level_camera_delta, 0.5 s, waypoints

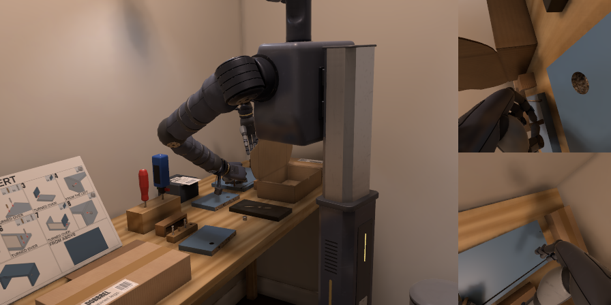R 65 426 1867, 7 86 -50, 14 49 86, 96, tips 15 -12 123, 21 106 124, 4 106 125, -13 107 122, -28 104 102. L 3 539 1745, -12 58 81, -99 -3 -12, 0, tips 18 -35 106, 19 -54 108, 6 -43 67, -10 -42 60, -22 -40 54. Base. Camera 569, -1 23 97, 100 4 0

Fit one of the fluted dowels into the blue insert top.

R500500500t500500500 L500500500500500500513t500508501i498488500m500500506r500500502l500500502 B500500500
